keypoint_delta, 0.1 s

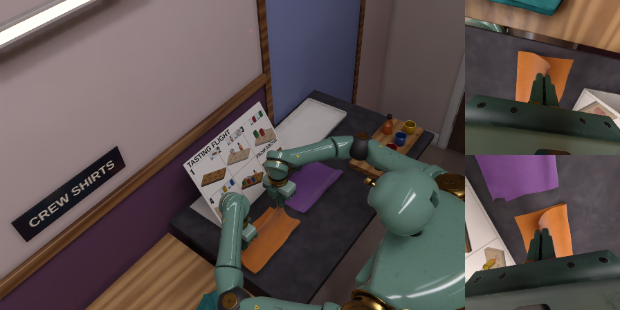R 23 1180 949, 0 100 -1, 74 -1 -67, 2. L -114 1182 786, 2 100 -1, -74 2 68, 2. Base. Camera 1276, -9 69 71, 99 12 0

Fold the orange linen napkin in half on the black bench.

R480528518500500499494501505 L481528518501500498494501504 B500500500
